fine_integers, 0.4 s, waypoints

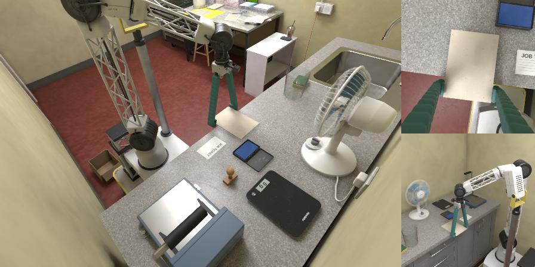R 385 339 8, 0 0 -100, 2 -100 0, 147. Camera 996 -294 781, -56 42 -72, 68 73 -9
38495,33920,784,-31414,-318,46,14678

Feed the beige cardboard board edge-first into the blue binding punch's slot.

38800,29567,6457,-31404,-309,8,14385
